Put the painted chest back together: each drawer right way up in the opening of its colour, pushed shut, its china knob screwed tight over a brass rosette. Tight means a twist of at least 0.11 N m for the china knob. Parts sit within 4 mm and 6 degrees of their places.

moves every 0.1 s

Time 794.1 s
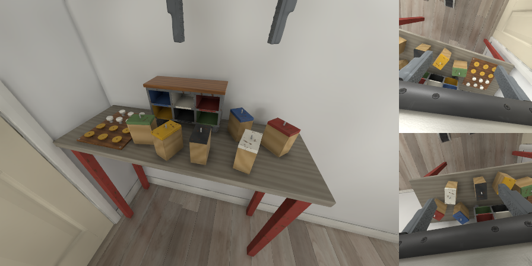C538 R512506301500600500401500516110e563469254 L442493298500600500401500516110e409473244

hold
R500498500 L500498500
R500493500e500493500 L500493500e500493500
R500486500e500485500 L500487500e500486500
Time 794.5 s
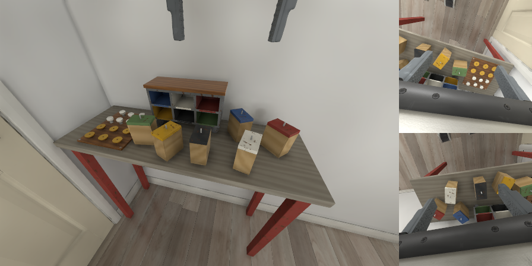C538 R512506301500600500401500516110e563470254 L442493298500600500401500516110e409474244

R500480500e500480500 L500481500e500480500
R500476500e499479500 L500476500e501478501
R500475500e499479500 L500474500e502477501
R500477500e500479500 L500477500e501478500
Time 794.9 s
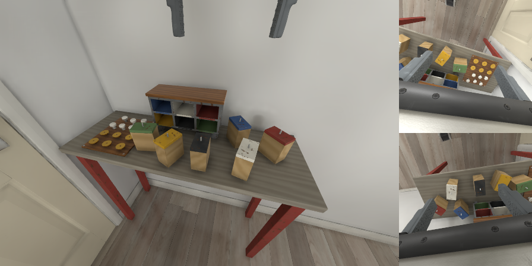C538 R512505301500600500401500516110e563470254 L442492298500600500401500516110e410474244

R500478500e500479500 L500478500e501479500
R500479500e500479500 L500478500e501479500
R500479500e500479500 L500479500e500479500
R500480500e500479500 L500480500e499479500
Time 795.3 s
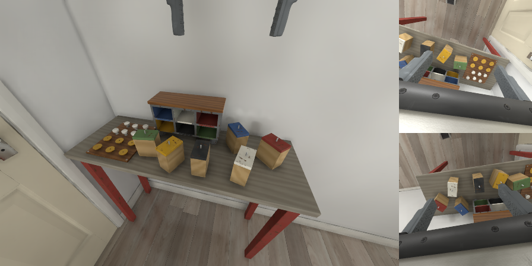C538 R512505301500600500401500516110e563470254 L442491298500600500401500516110e410473244

R500480500e500479500 L500481500e499480500
R500480500e500480500 L500480500e500480500
R500480500e500480500 L500480500e500480500
R500481500e500480500 L500480500e500480500
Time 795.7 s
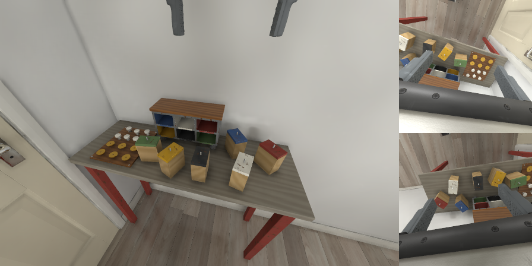C538 R512505301500600500401500516110e563470254 L442492298500600500401500516110e410473244

R500481500e500480500 L500481500e499480500
R500484500e502480500 L500484500e498481499
R500490500e502483500 L500490500e497485499
R500496500
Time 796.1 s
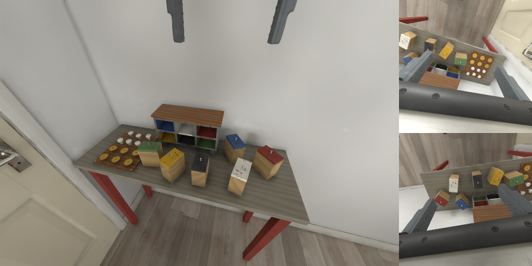C538 R512507301500600500401500516110e563469254 L442494298500600500401500516110e409473244

hold
hold
hold
hold
B500500501
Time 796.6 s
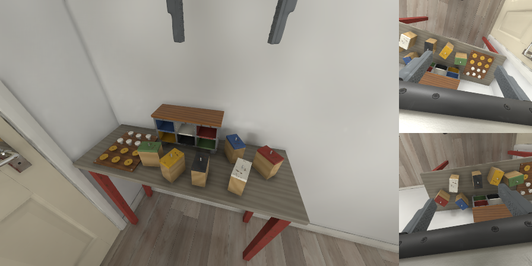C538 R512506301500600500401500516110e563469254 L442493298500600500401500516110e409473244

B500500507
B500500517
B500500528
R499500500 B500500538
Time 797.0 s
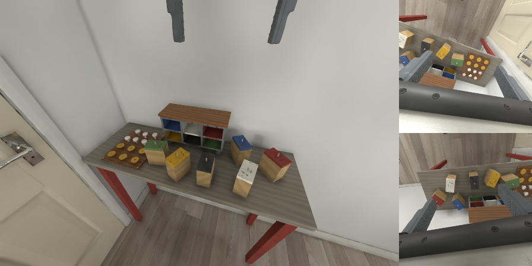C538 R512506301500600500401500516110e564469253 L442493298500600500401500516110e409473245

B500500548
R499500500 L499500499 B500500556
B500500563
B500500569
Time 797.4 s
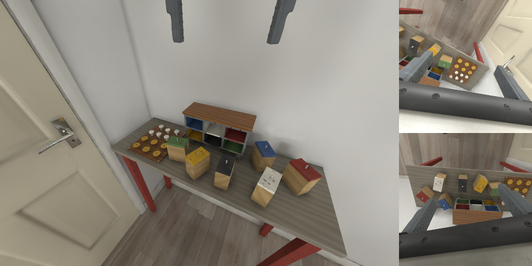C538 R512507301500600500401500516110e564469252 L442493298500600500401500516110e409473246

B500500575
B500500578
B500500580
B500500580
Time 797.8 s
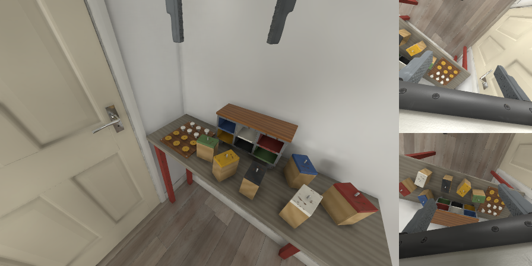C538 R512507301500600500401500516110e563469254 L442493298500600500401500516110e409473244

B500500579
B500500577
B500500573
B500500567
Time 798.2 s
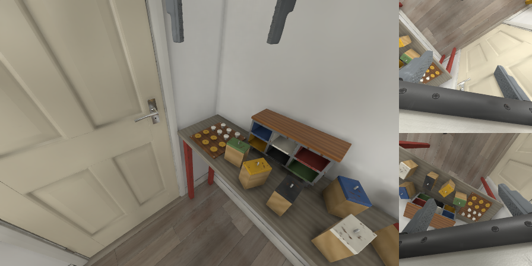C538 R512506301500600500401500516110e564469252 L442493298500600500401500516110e410473246

B500500560
B500500553
B500500544
B500500534
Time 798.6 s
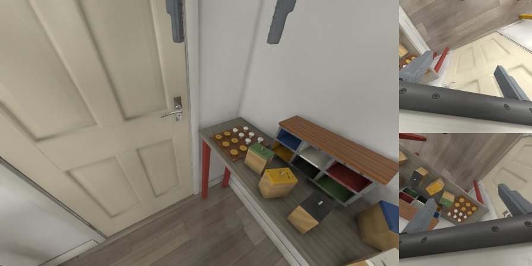C538 R512506301500600500401500516110e564469253 L442493298500600500401500516110e409473245

B500500524
L501499501 B500500513
R501500500 B503500504
L501500501 B513500500
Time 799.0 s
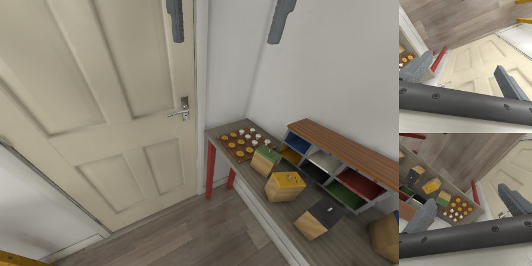C538 R512506301500600500401500516110e563469254 L442493298500600500401500516110e409473244

B528500500
B542500500
B552500500
B558500500
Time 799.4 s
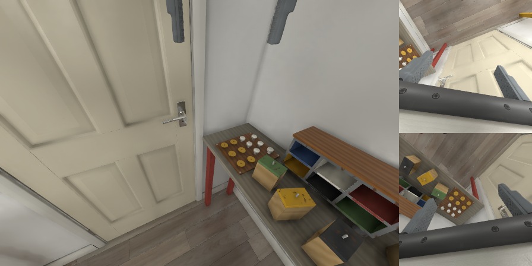C538 R512507301500600500401500516110e563469251 L442493298500600500401500516110e409473241

B558500501
B553500501
L500500499 B544500500
R500499498 B531500500
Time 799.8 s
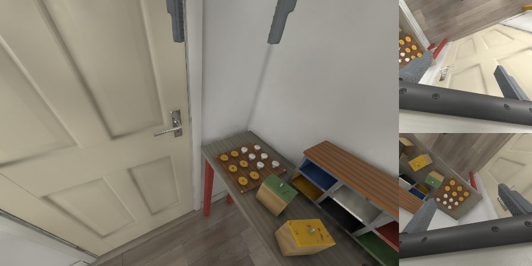C539 R512507301500600500401500516110e563469251 L442493298500600500401500516110e409473242

B516500500
B504500497
B499500490
B498500481
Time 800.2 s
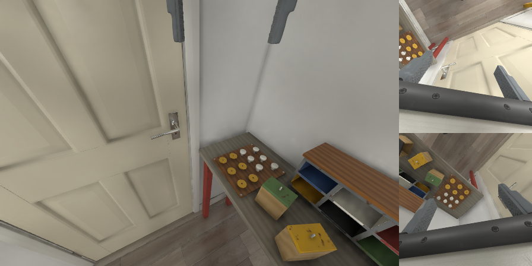C538 R512506301500600500401500516110e564469254 L442493298500600500401500516110e409473244

B499500471
B500500462
R501500500 B501500453
L501500500 B501500445
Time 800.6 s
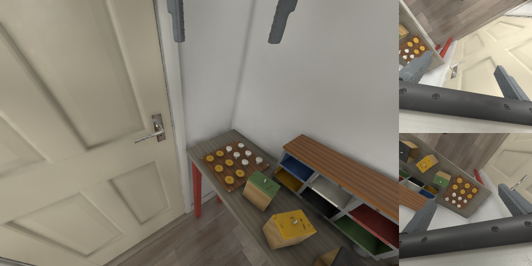C538 R512506301500600500401500516110e563469255 L442493298500600500401500516110e409473242

B501500438
B500500433
B500500428
B500500423
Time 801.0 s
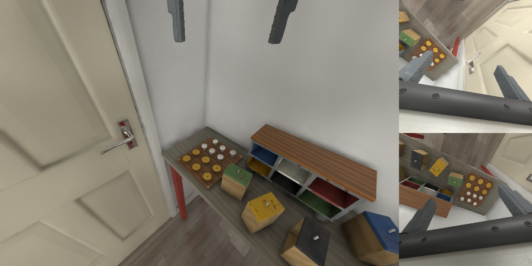C538 R512506301500600500401500516110e563469256 L443493298500600500401500516110e408473242

B500500420
R501500500 L501500501 B500500419
B500500419
B500500419
